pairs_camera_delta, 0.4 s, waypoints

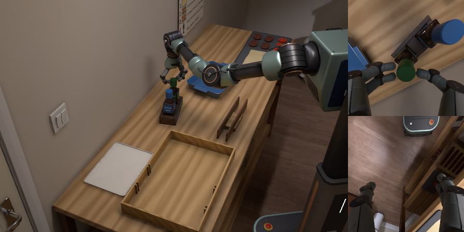R 785 -215 2030, 0 78 63, -99 9 -11, 126, tips 0 -75 146, 12 74 147, -12 74 147. L -3 -170 1910, 0 78 63, -87 31 -38, 38, tips 0 28 129, 12 -27 131, -12 -27 130. Base. Camera 1229, 0 -78 -63

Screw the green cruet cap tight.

R: position x=+0 y=+0 z=+0 thumb thumb_x=+0 thumb_y=+0 thumb_z=+0 index index_x=+0 index_y=+0 index_z=+0 middle middle_x=+0 middle_y=+0 middle_z=+0 | L: position x=+0 y=+0 z=-1 rotation rx=-0.1 ry=-41.2 rz=-32.7 grip=+1 thumb thumb_x=+0 thumb_y=+1 thumb_z=+0 index index_x=+0 index_y=+0 index_z=+0 middle middle_x=+0 middle_y=+0 middle_z=+0 | base forward=+0 left=+0 turn_left=+0.0
